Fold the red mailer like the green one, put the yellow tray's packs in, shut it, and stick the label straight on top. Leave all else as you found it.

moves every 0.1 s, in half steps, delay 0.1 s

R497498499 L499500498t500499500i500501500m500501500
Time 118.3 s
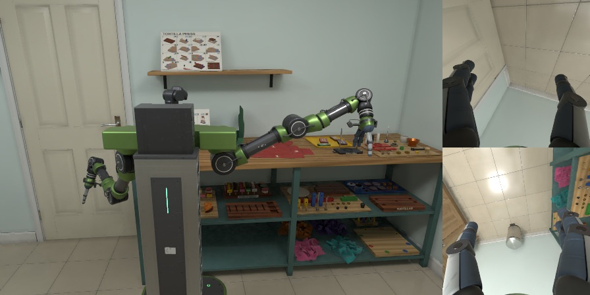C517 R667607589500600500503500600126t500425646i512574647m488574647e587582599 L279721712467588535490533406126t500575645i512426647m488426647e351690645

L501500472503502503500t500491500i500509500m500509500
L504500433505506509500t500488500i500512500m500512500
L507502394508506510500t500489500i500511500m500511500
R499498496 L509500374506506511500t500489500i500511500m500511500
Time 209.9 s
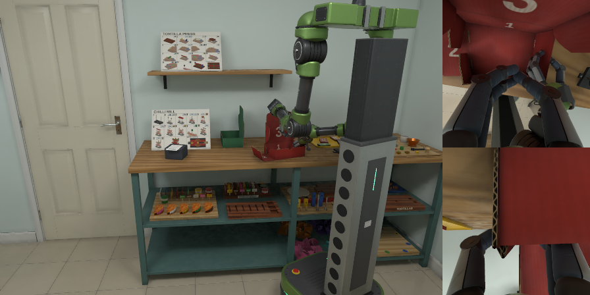C517 R631652745477566571406503467010t500486642i512516644m488511644e701591661 L610626730508597524593484533000t500504645i512495646m488496646e599590626

L628512557477480584500
L634522561475480579500i500501500
L613542558469486562500
L581568550459492540500
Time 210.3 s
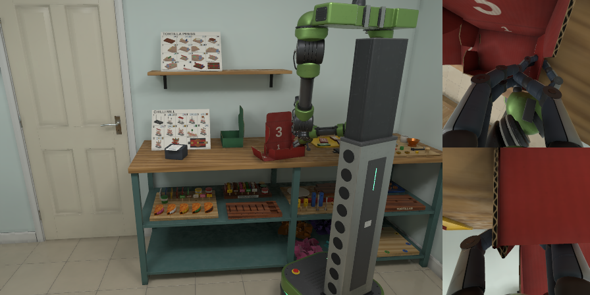C517 R631652745477566571406503467010t500486642i512516644m488511644e701591661 L627629739463593509586530541000t500504644i512495646m488496646e609586641

L544572535460496518500
L519552519
L506528504485498501500i500502499
L499510498
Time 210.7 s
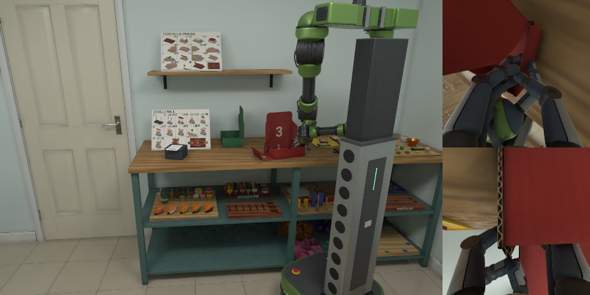C517 R632652745477566571406503467010t500486642i512516644m488511644e701591661 L635638744452587490580548536000t500504644i512495646m488496646e619575661

Lt500499500
hold
hold
L498508501500506500500m500502500
L496514501500512500500
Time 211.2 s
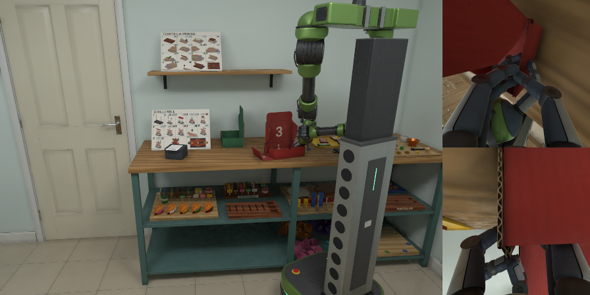C517 R632652745477566571406503467010t500486642i512516644m488511644e701591661 L635639744452587489580549535000t500504644i512496646m488496646e620574662

L496518499
L496516499
Rt500516493i500482494m500485493 L497514499
R506514500 L497514499
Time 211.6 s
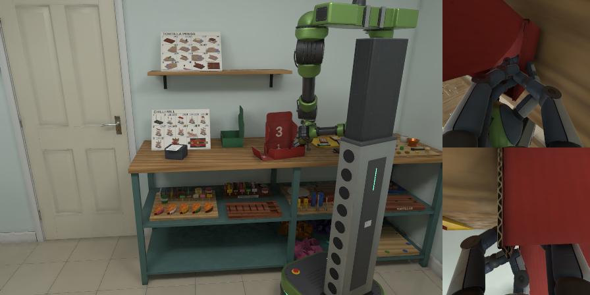C517 R632652745477566571406503467010t500486642i512516644m488511644e701591661 L635641744451587491582549531000t500504644i512496646m488496646e619575662

L497514499
R506518500 L497518497t500496499i500503499m500503499
R506520500 L495520498i500504499m500504498
R506522498 L492524496t500496499m500505498
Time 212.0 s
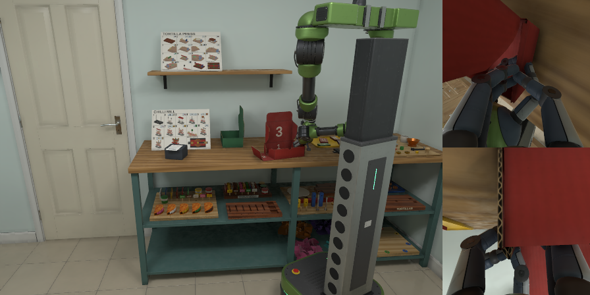C517 R632653745477566572406503467009t500486642i512515644m488511644e700591661 L635642744452587492582548531000t500503644i512496646m488495647e620574663

R504522499t500518492i500482493m500483492 L490528495
R504524499 L490532495
R504524499i500486494 L487536494
R504526499 L487538494
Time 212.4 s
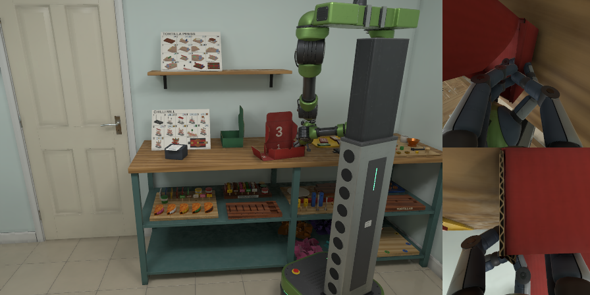C517 R632654745478566572405503468004t500488641i512510643m488509644e700591661 L635643745451587492582549531000t500500643i512493647m488492647e620574663

Rt500517492i500488495m500487494 L485538493
R502524499 L485538493499502498500
hold
Lt500501501i500510496m500511496
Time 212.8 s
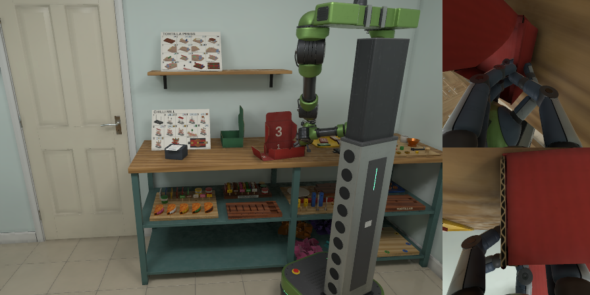C517 R632655745478565572405503468003t500488641i512510643m488509644e700591662 L635644745451587492581549531000t500496641i512492648m488490647e620574664

Lt500503502i500508497m500510497
R502518499
hold
hold
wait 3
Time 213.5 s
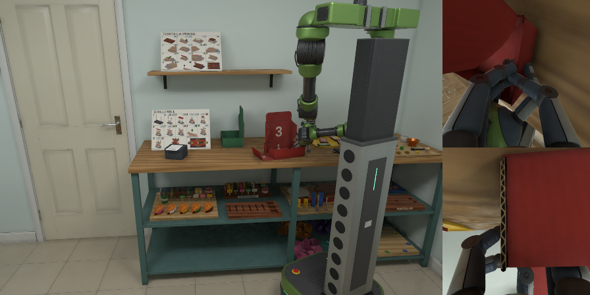C517 R632655745478565572405503468003t500488641i512510643m488509644e700591662 L635644745451587493582548531000t500496641i512492647m488491647e620574663

R502512499t500509496i500494497m500493497 L489522493
R502504499t500499500i500499500m500499500 L492512494
R502498499t500501500 L494500496
R502494499t500501500i500499500m500499500 L497490497
R502492499 L497484497
L499482498m500507498
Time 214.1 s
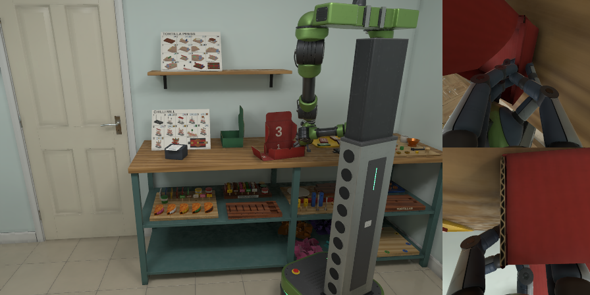C517 R632655745478566571405504468006t500486642i512511644m488510645e700591661 L635644744452587492582548531000t500498642i512494647m488493647e619575663

Rt500503499i500498499m500498499 L501484496t500501501
Lt500501501i500504498m500505498
Rt500504499i500497499m500497499 L501500496
L499506498
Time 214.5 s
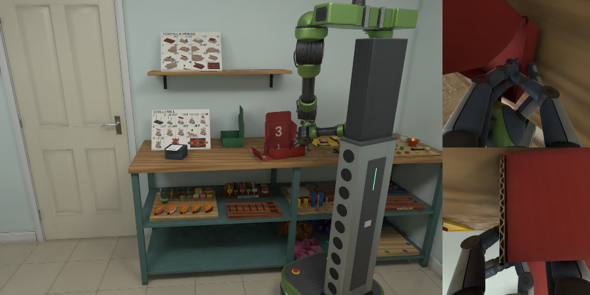C517 R632654745478567571405503468007t500487642i512511644m488510645e701591661 L634642744452587492582548531000t500500643i512495647m488494647e619575662

Rt500504498m500497498 L499510498i500505498m500505498
Rt500504498i500496498m500496498 L497510499t500499500m500506498
Rt500505498
hold
